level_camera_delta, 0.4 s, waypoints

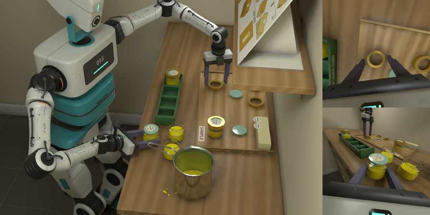R -55 1268 1427, 75 34 56, 60 0 -80, 65. L 253 1249 1805, 0 100 0, 98 0 21, 86. Base. Camera 1290, -1 61 79, 100 1 0

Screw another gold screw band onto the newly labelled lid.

R500500500500500500489 L500516501500500500500 B500500500
